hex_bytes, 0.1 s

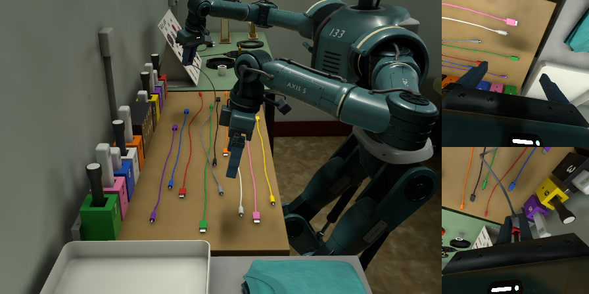R -125 436 1610, -25 94 24, -71 0 -71, 16. L 16 458 894, -21 98 1, -4 0 -100, 110. Base. Camera 638, -1 43 90, 100 2 0

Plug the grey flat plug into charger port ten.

8BA8EC7DB7C280873BFFF800800800800800800000800800800
